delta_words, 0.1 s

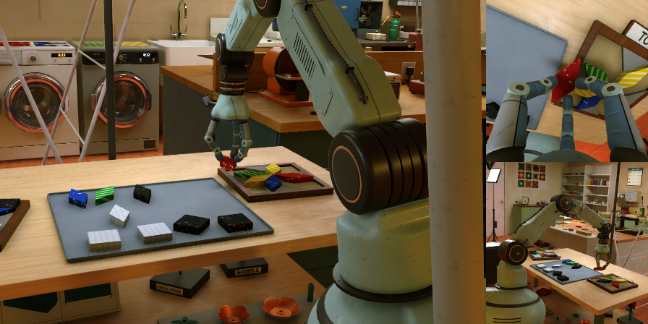R -15 382 1331, 0 100 -1, 97 0 26, 30, tips 0 -25 146, 18 12 145, -18 12 145. Base. Camera 1314, 1 29 96, 100 -4 0

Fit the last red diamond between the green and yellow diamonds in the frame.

R right 47 down 8 away 55 ccw 18 close 15t500505498i497497499m502497499 B500500500
